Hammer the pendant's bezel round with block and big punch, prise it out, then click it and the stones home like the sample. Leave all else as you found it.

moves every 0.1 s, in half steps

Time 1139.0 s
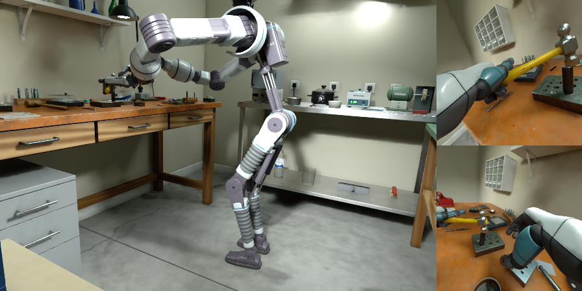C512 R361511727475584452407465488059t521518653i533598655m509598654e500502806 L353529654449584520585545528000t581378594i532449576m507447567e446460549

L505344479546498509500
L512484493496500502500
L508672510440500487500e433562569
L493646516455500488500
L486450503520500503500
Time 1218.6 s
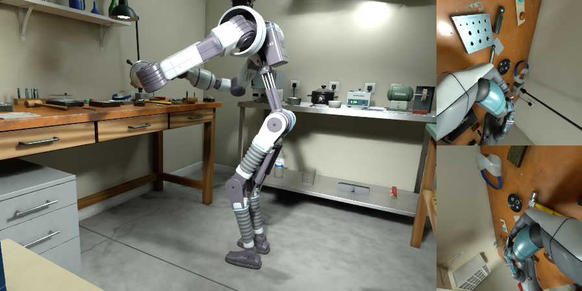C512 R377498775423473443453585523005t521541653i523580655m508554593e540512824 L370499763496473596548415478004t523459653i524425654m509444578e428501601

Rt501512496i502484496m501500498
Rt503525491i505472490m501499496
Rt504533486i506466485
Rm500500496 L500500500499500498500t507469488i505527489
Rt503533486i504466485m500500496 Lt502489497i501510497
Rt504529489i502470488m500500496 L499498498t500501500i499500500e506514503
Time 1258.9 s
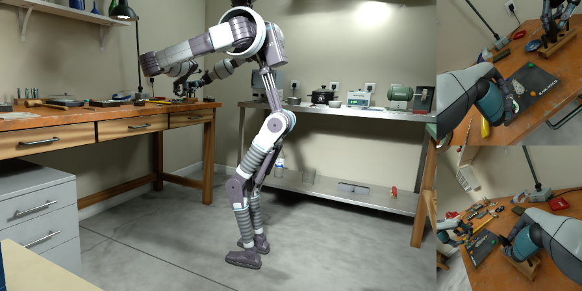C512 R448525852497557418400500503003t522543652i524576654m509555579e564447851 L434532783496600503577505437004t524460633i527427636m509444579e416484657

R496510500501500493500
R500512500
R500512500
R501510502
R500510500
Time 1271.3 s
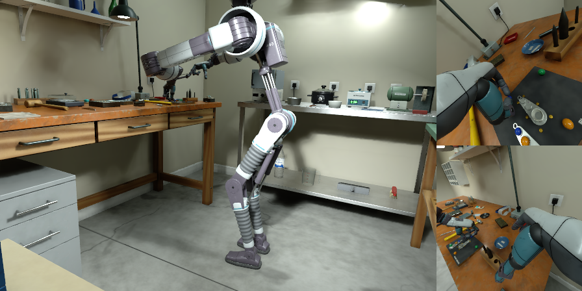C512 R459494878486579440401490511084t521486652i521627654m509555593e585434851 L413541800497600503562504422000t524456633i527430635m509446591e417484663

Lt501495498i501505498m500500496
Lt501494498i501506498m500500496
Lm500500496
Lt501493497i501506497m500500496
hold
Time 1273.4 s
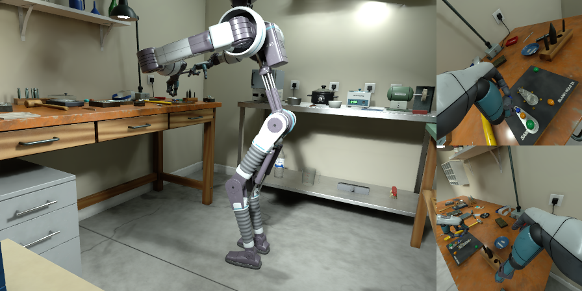C512 R459494878486579440401490511084t521486652i521627653m509555593e585434851 L421532790497600504562505422000t524456634i527430636m509444579e414480654

L498498501
hold
hold
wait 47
L501504506
L504506516t502492497i502509495
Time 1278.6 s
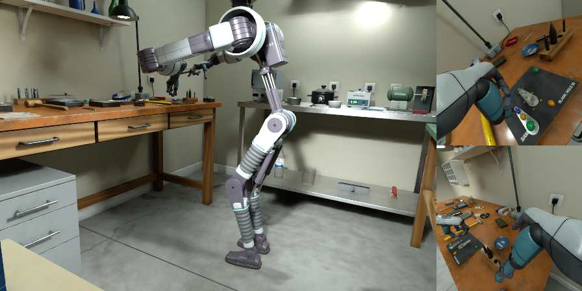C512 R459494878486579440401490511084t521486652i521627653m509555593e585434851 L421532791497600503562504422000t524456634i527430636m509444579e414480655

L507512526t502491496i502510494
L508514532t501492497i501509495
L508516535t501493497i501507496
L508516532
L503518519
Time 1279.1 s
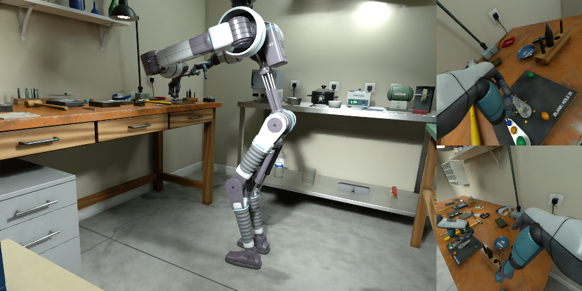C512 R459494878486579440401490511084t521486652i521627653m509555593e585434851 L423536799497600503562504422000t524456634i528431636m509444579e416483663

L503518510
L499516503e501502502
L500514500
L499510498
L500512500
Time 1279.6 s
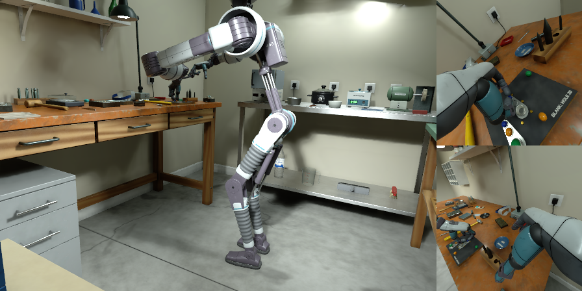C512 R459494878486579440401490511084t521486652i521627654m509555593e585434851 L423540800497600503562505422000t524456634i528431636m509444579e417484664

L500514500t501492496i501508495
L500520500t501490496i501509495
L500522500t502489495i502510494
L500522500t502488495i502512494
Lt502486494i502513494
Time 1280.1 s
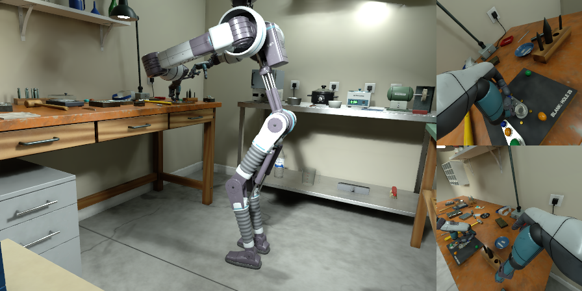C512 R459494878486579441401490511084t521486652i521627653m509555593e585434851 L423541800497600504562505422000t524456633i527430635m509444579e417485664

Lt502485493i503514493
hold
hold
hold
hold
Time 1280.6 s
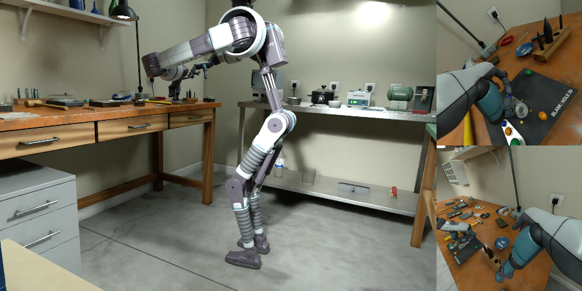C512 R459494878486579441401490511084t521486652i521627653m509555593e585434851 L423541800497600504562505422000t523455632i534431635m509444579e417485664

hold
hold
hold
hold
hold
hold
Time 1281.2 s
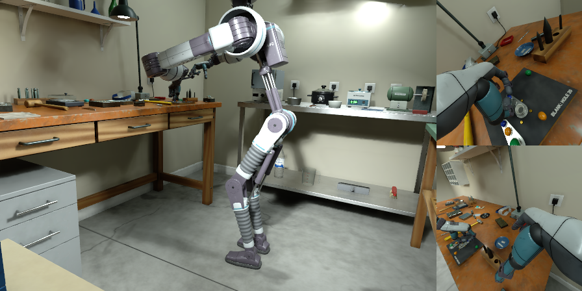C512 R459494878486579441401490511084t521486652i521627654m509555593e585434851 L423541800497600504562505422000t522455632i534431635m509444579e417485664

hold
L500514500
L500510500t503489496i496512494
L501504502t501496499i498503499
L498500501t501500500i501500500
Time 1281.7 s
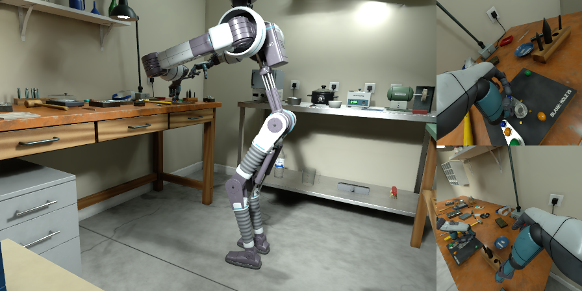C512 R459494878486579440401490511084t521486652i521627654m509555593e585435851 L423541800497600504562505422000t521455633i532431636m509444579e417485664

L497500499t501501499
L500498500t500502499i501499499
L502490499t500502500i501498500
L504480498500502500500t501504500i499494500m500501504
L514472492500504500500t501502501i496495501m500500507
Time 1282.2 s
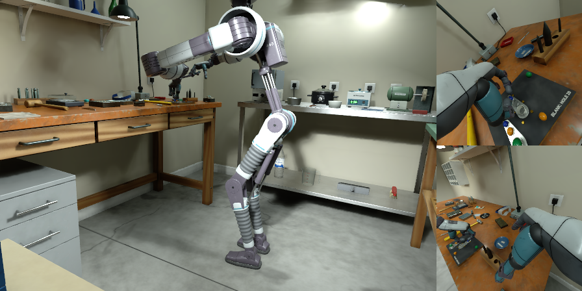C512 R459494878486579440401490511084t521486652i521627653m509555593e585434851 L423537799497600504561505421002t523459632i533427635m509445581e417484664

L529470486500506500500t501500501i495498500m500500507e492482490
L548476476500516500500t501502501i495496500m500500507e489484481
L565486469500524500500t501504501i497495500m500501506e491490471
L574496464499530498500t501504500i498495500m500501505e493498467
L570498466499532498500i498498500e494496469
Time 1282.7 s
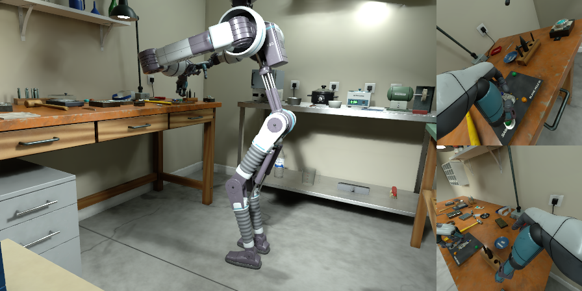C512 R459494878485579440401490511084t521486652i521627653m509555593e585434851 L439532792497600505545505411009t524462633i527421635m509446592e415481658

L555504472499526498500m500500502
L536504483499518498500t500501500
L518502492
hold
hold
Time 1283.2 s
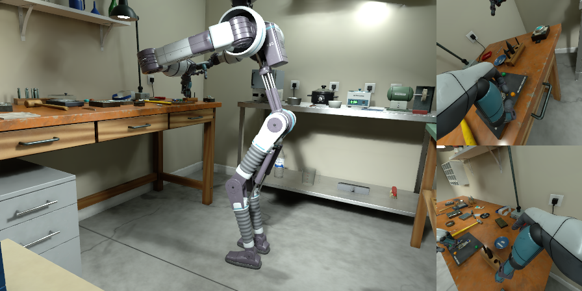C512 R459494878486579440401490511084t521486652i521627653m509555593e585434851 L446533789498600504535505406010t524463633i526420635m509446593e414481654

hold
hold
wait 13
L498506508
L495512516
L495520523
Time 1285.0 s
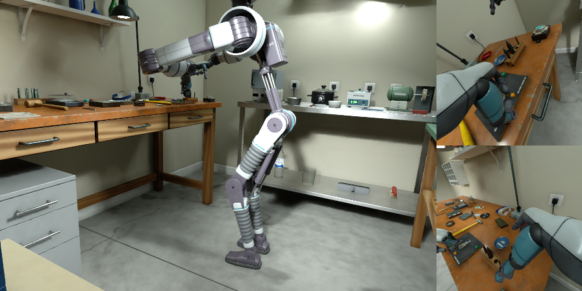C512 R459494878486579440401490511084t521486652i521627653m509555593e585434851 L445534790498600504535504406010t524463633i526420635m509446593e414481655

L492524527
L493526520
L497522511
L500518504
L500512500
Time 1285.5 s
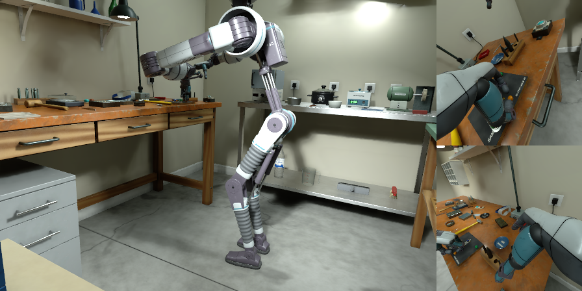C512 R459494878486579440401490511084t521486652i521627653m509555593e585434851 L444540795499600504535504406010t524463633i526420635m509446593e416485659

hold
hold
Lt500498500i500502500
Lt500495500i501505500
Li501505500
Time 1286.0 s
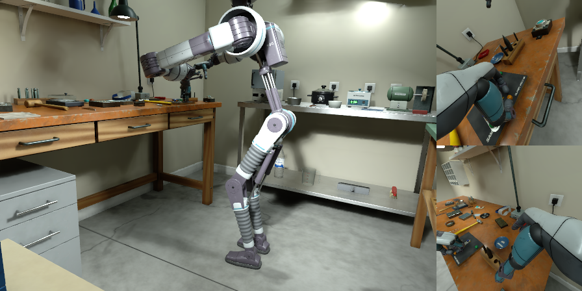C512 R459494878486579440401490511084t521486652i521627653m509555593e585434851 L444541795498600504535504406005t524460633i527424636m509446593e416485659

Li501505500
Lt500498500i500505500
Lt500498500i500505500
Lt500497500i500505500
Lt500496500i501505500
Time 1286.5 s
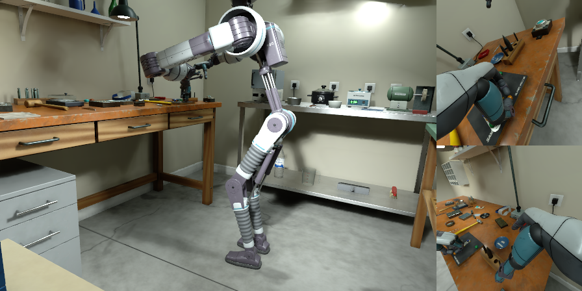C512 R459494878486579440401490511084t521486652i521627653m509555593e585434851 L444541795498600504535505406000t524458634i527430636m509446593e416485659

Lt500498498i500502498m500500499
L500500500t501497498i501503497m500500497
Lt501495498i501505498m500501496
L500500500i501505498m500500496
Lt501494498i501506498m500500496
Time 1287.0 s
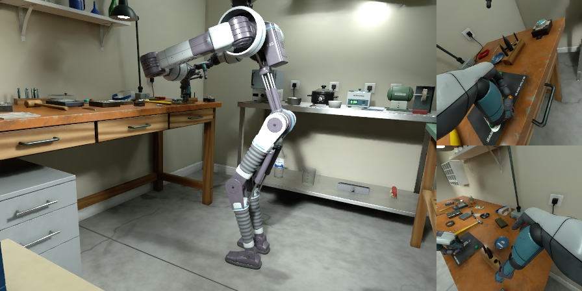C512 R459494878486579440401490511084t521486652i521627653m509555593e585434851 L444541795498600504535505406000t524458634i527431636m509446588e416485659

hold
L500502500t500493497i501507497m500500496
Lt500492496i501507496m500500496e496494502
hold
L500502500t501491496i501508496m500499497
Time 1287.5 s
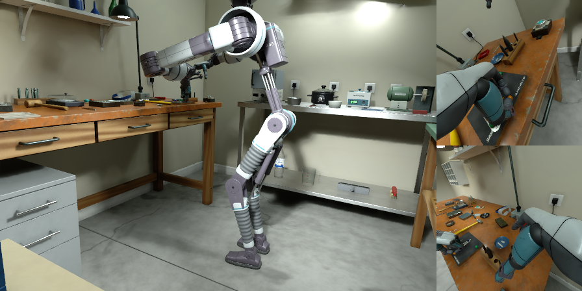C512 R459494878486579440401490511084t521486652i521627653m509555593e585434851 L444541795498600504535505406000t524458634i527431636m509445583e416484659

hold
Lt502490495i502509495m500499497
hold
hold
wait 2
L500496500
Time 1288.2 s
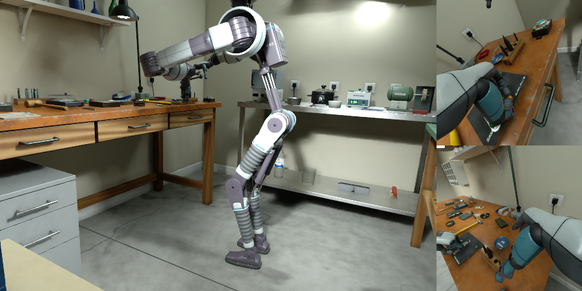C512 R459494878486579440401490511084t521486652i521627653m509555593e585434851 L444541795499600504535504406000t524458634i528431636m509444579e416484659

L500490500
L494478501
L486468499500502500500
L474462498500506500500
L462464498500510500500
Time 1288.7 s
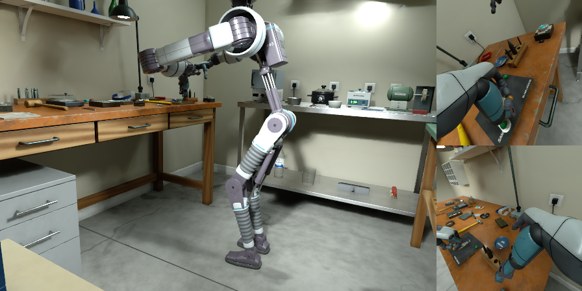C512 R459494878486579440401490511084t521486652i521627653m509555593e585434851 L440533795498600504532505405000t524458634i528431636m509444579e414481658

L453476498500518500500
L448492497500526500500e487468477
L445500496499532498500
L443502497499534498500
L445502496502534499500
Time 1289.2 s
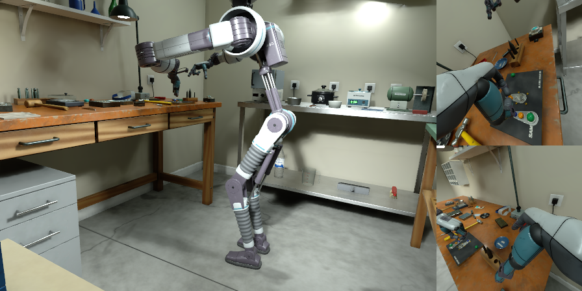C512 R459494878486579440401490511084t521486652i521627653m509555593e585434851 L426532794500600504505504400000t524458634i528431636m509444579e411473653

L452502496502530499500
L465502499500522500500
L478500501500514500500
Le498494501
L497500499500502500500
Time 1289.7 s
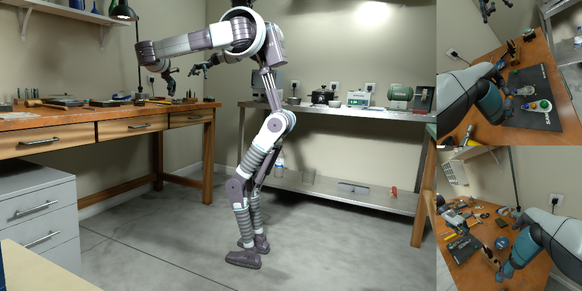C512 R459494878486579440401490511084t521486652i521627653m509555593e585434851 L419532793500600504491504401000t524458634i528431636m509444579e411471653

hold
hold
hold
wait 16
L507506505t501486493i502513493
L516510512t502485492i503514492m500500499
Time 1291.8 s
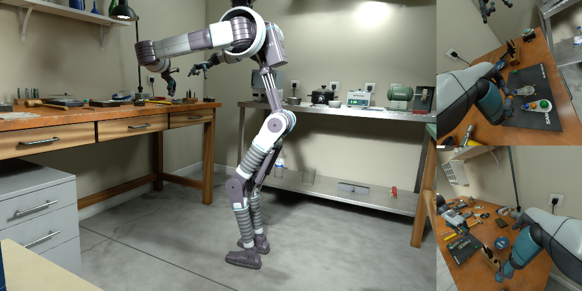C512 R459494878486579440401490511084t521486652i521627653m509555593e585434851 L419532793500600504490504401000t524458634i527431636m509444579e411471653

L526516518t502484492i503514492
L530518522
L527520520i497514491
L522520515t504485492
L511520508
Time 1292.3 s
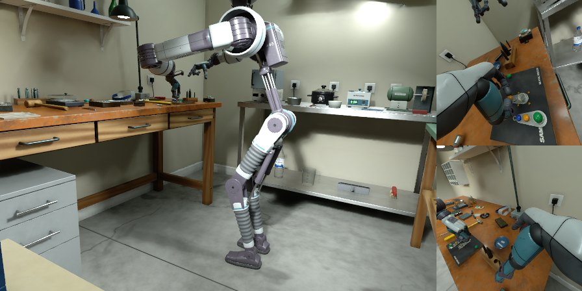C512 R459494878486579440401490511084t521486652i521627653m509555593e585434851 L426537799500600504490504401000t523457634i530431637m509444579e413475658

L504518503
L500514500
L500514500
L500516500e500502500
L499520498
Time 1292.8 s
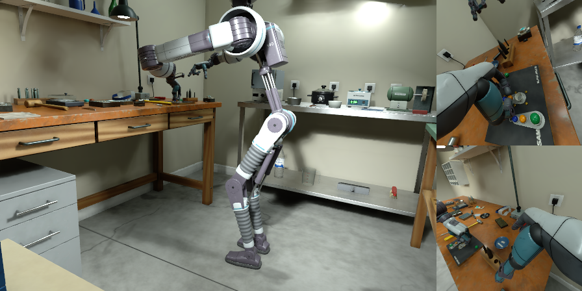C512 R459494878486579441401490511084t521486652i521627653m509555593e585434851 L427540799500600505490505401000t523457633i530431636m509444579e413476659

L499524498
L499524498
L499524498
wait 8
L499518498
L499514498t502488496i500512494
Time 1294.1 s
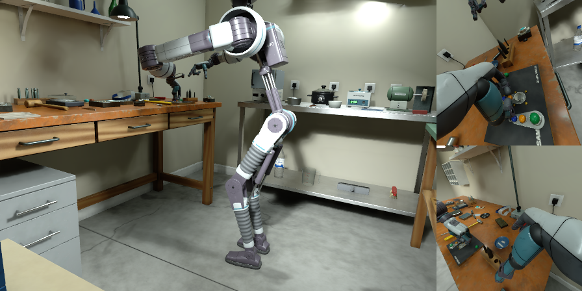C512 R459494878486579441401490511084t521486652i521627653m509555593e585435851 L427540799500600505490505401000t523458633i530431635m509444579e413476659

L499508498t501496498i500504498
L499504498t500501500i500499500
L499502498
L500500500t500502500i500499500
L500494500t500502500i500498500
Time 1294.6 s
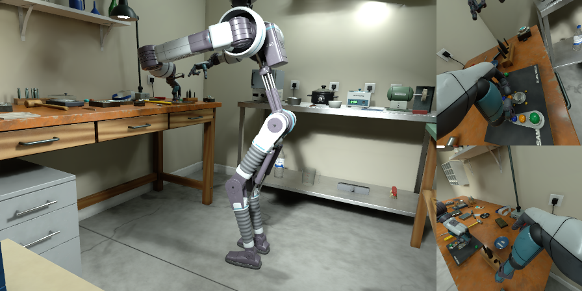C512 R459494878486579440401490511084t521486652i521627653m509555593e585435851 L427540799500600504490504401001t523459633i530430635m509444579e413476659

L501486502t500503500i500497500
L502474508500498500500t500501500i499495500m500501504
L506468515500494500500t501499500i498497500m500500507
L512472526500486500500t501502500i498495500m500500507
L517484534500478500500t501506500i497493500m500500508e506488531
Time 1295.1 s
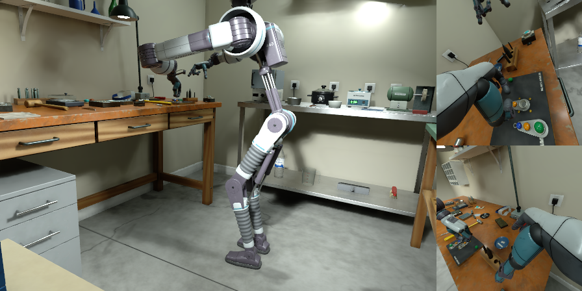C512 R459494878486579440401490511084t521486652i521627653m509555593e585434851 L428534802500600504496504400005t524460633i528424635m509445585e413473661

L518494538500470500500m500501506e509494536
L518500538500464500500t500503501i498496500m500501505
L517506536500464500500
L514502533501468502500m500500502
L511500524501476502500
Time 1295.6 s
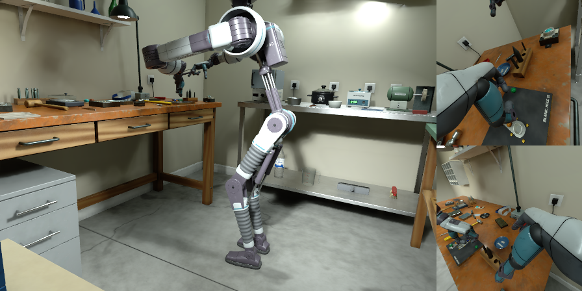C512 R459494878486579440401490511084t521486652i521627653m509555593e585434851 L432533812499600504526504404013t524466634i526418635m509446592e416474672

L509502516501484502500
L505502509501492502500
hold
L500500500
hold
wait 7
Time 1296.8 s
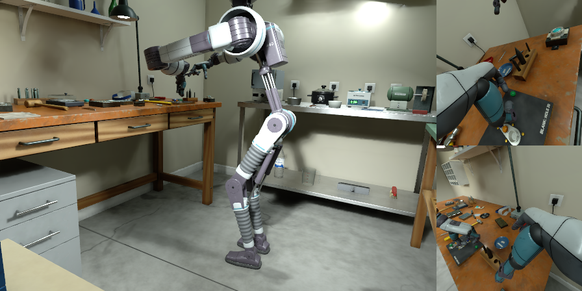C512 R459494878486579440401490511084t521486652i521627653m509555593e585434851 L433533814498600505533505406013t524466634i526418635m509446593e418476675

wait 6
L499506510
L495512521
L495520528
L495524528e511502528
L497524520
